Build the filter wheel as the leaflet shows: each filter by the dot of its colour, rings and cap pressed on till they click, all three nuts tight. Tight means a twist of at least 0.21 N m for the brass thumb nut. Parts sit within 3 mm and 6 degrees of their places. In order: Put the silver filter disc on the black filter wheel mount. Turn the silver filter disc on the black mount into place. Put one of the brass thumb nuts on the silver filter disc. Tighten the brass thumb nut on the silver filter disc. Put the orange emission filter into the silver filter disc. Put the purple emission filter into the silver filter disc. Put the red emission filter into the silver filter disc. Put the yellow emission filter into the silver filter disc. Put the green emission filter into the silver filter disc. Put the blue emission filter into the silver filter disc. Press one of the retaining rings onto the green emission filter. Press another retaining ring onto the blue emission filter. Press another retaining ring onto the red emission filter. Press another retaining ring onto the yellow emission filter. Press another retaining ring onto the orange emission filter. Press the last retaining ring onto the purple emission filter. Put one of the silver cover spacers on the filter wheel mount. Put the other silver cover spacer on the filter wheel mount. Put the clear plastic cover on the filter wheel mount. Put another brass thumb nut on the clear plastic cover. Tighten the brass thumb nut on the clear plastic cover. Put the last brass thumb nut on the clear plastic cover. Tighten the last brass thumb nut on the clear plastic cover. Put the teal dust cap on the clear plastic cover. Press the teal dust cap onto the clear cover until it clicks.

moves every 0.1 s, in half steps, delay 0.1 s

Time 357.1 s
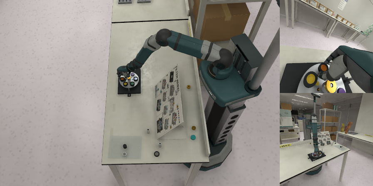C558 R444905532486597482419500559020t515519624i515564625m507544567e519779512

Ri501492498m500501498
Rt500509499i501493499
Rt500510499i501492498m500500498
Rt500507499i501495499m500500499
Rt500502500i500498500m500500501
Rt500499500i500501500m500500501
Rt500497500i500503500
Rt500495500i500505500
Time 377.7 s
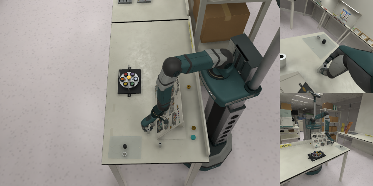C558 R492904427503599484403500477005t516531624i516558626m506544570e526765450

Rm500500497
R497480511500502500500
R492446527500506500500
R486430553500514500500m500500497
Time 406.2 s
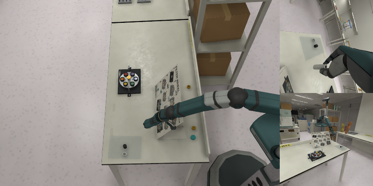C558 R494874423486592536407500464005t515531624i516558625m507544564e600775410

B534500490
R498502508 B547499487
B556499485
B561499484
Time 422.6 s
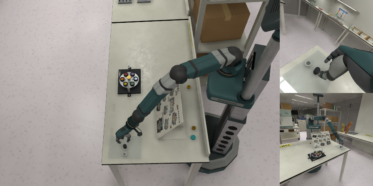C558 R454897405502597474401499488021t515522624i515572626m506543574e535784451

R501522497475524500500
R502522499475524500500
R503522501473524501500
R503522501474522503500
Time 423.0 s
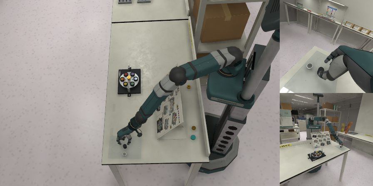C558 R454902403496591458400498506021t515522624i515572626m506543574e535788451

R505522502472520504500
R504520503473520505500
R505522504472520506500
R502520504470518507500
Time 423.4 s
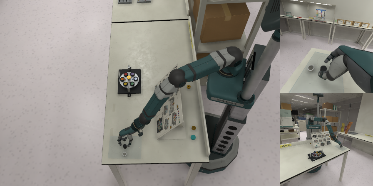C558 R454905403487582444402498520021t515522624i515572626m506543574e535792451

R502522504470518507500
R502522504470516507500
R505520504472514506500
R502512504482508505500
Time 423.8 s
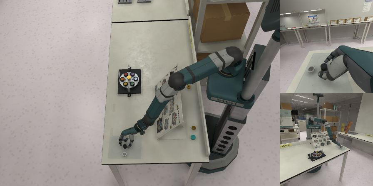C558 R454909403475567430405499532021t515522624i515572626m506543574e535800451

hold
hold
Rt500505500i500494500
hold
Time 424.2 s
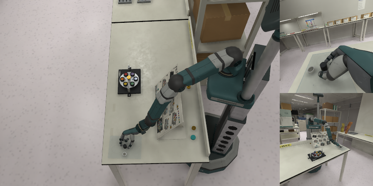C558 R455911403471561426407499536021t515522624i515572626m506543574e535804451

Ri500494500
Rt500504500i500494500
Rt500504500i500494500
Rt500504500i500494500
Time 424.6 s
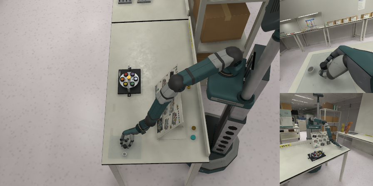C558 R455911403471561426407499536013t515527624i516566626m506543574e535804451

Rt500499500i500497499
Rt500506498i501491497m500500499
Rt501513496i502485495m500500497
Rt502520494i503482493
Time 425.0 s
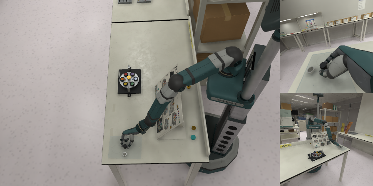C558 R454911403471561426407499536010t515527624i515562625m506543574e535804451

Ri503483494m500500497
Ri503483494m500500497
Rm500500497
Rm500500497
hold
R500498500502500499500m500500497
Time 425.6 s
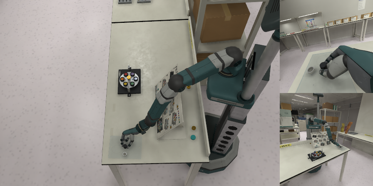C558 R455911403471561426407499536009t515529624i516562625m506544568e535804451

R499496498518492495500
R496494497535484493500
R495494496541478491500m500500497
R495494496543474491500
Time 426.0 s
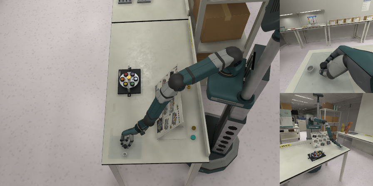C558 R454911403477571433405498530009t516529624i516561625m506544566e535800451

R496492493541472491500
R496494493540470494500m500501499
R498494492539466497500
R499496494536464499500
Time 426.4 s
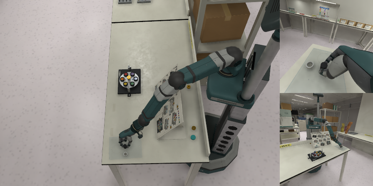C558 R454910403495590457400498507009t517529624i516561625m506544563e535796450

R499496494535464502500
R500496496533462502500
R500498496531462506500
R499498494530462509500
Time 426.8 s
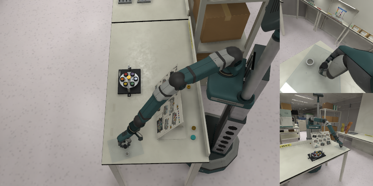C558 R454910403503598481402499479009t517529624i516562625m506545563e535797450

R502498495528460510500t499518494
R503498494527460513500
R503500494526460513500
R504500495525460516500t497518495i503482494
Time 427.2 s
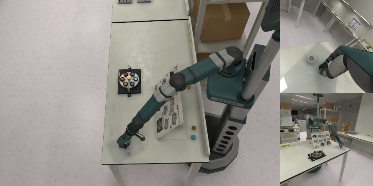C558 R454910402498600501412499452009t518529624i515562625m506545563e536797448

R505500497524460519500
R505500497524460519500
R505502497523462522500
R505502497521462525500
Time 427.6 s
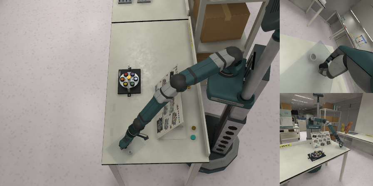C558 R454910402482597516430499429009t518530624i515562626m506545563e537796447

R508502498520464528500t496517494
R508504498520464528500
R508504498519466531500
R507504501519468531500
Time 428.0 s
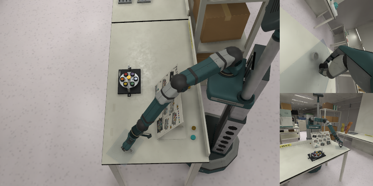C558 R455910402459588522451499413009t517530624i515563626m506545563e537795445

R505502502510480519500
R503500501504494507500
R500500500
hold
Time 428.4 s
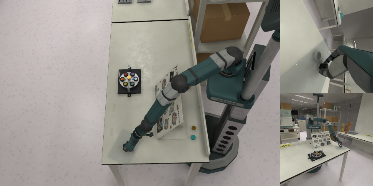C558 R455910402446581522462500408009t516530624i515563626m506545563e538795445

Rt498512496i502485495
Rt500504499i501495499
Rt500499500i500501500
Rt500497500i500503500
Rt500495500i500505500
Rt500493500i500508499m500500502
Rt500496500m500499507
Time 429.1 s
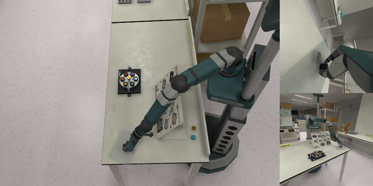C558 R455910402446581522462500408014t516526624i515566626m506545563e538795445

Ri500503500m500501507
Rm500500506
Rm500500505
Rm500499504
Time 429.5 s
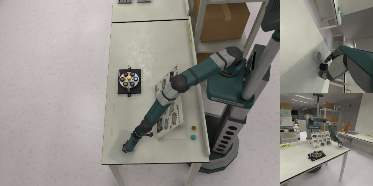C558 R455910402446581522462500408021t516522624i515572626m506545570e538795445

hold
hold
R496498502492514486500
R494496501483528473500
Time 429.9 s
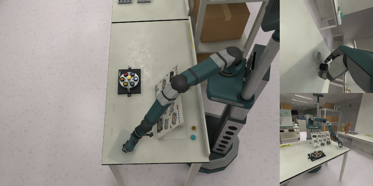C558 R455910402450584522458499409020t516522624i515571626m506544574e538795445

R491494500479536466500
R492496502478538469500
R492498502478540471500
R495498503478540471500
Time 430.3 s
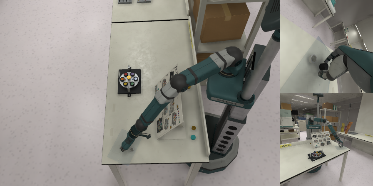C558 R454910402476596518435498424020t516522624i515571626m506544574e537796447

R495498503477542474500
R494496506474542478500
R494498506474544482500
R497500506473544483500
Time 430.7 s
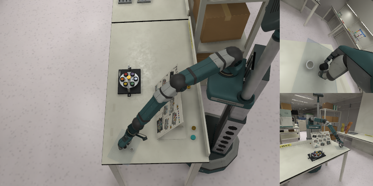C558 R454910402494600506417499445020t516522624i515571626m506544574e536797448

R498500505472544486500
R498500505469542489500
R499500507468542492500
R500500509467542493500
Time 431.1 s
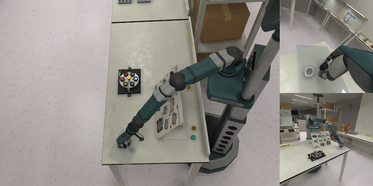C558 R454910403502598482402498478020t516522624i515571626m506544574e535797450

R502500508466540496500
R502502508462538498500
R504504507460538501500
R504506507459536504500
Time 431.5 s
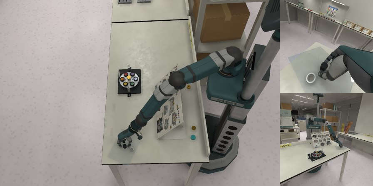C558 R454910403496591459400498504020t516522624i515571626m506544574e535795451

R504506507458532507500
R504506507456530508500
R505506504455528509500
R505506504455524509500t500504501i500494500
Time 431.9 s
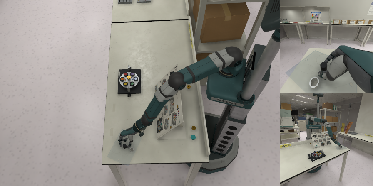C558 R454910403480574436404498528020t516522624i515571626m506544574e534798451

R505504504472514506500
Rt500504500i500494499
R500500500498500501500t499506500i500493500
Rt499506500
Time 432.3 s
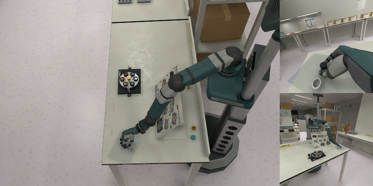C558 R454910404471561426407500536013t516526625i515565625m506544574e535803451

Ri500501500
Rt501504498i501495498
Rt501510497i502488496m500500498
Rt502516494i503481493m500500497
Rt502517494i503481493
Rt502518495m500500497
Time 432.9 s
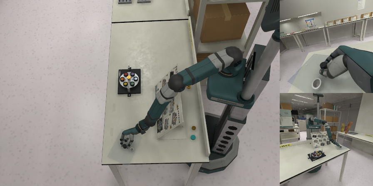C558 R454911403471561426407500536009t515529624i516563625m507544572e535803451

Ri503482494m500500497
Rt502518495m500500497
Rm500500497
hold
R498498501502498499500m500500497
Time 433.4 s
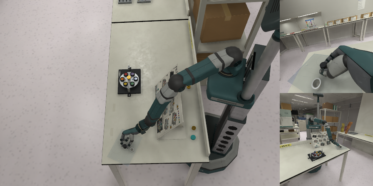C558 R454911403471561426407500536009t516530624i516563625m507544568e535803451

R497496499519492497500
R496494497535482493500m500500497
R495494496543476491500
R497494495543474491500
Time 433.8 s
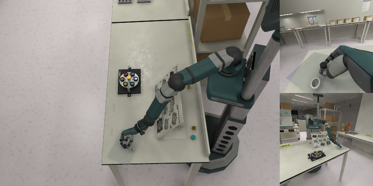C558 R454911403478571433405498530009t516529624i516562625m507544565e535800451

R497494495542472493500t500518494m500501498
R497494495540468494500
R496496493539466497500
R498496492536464499500
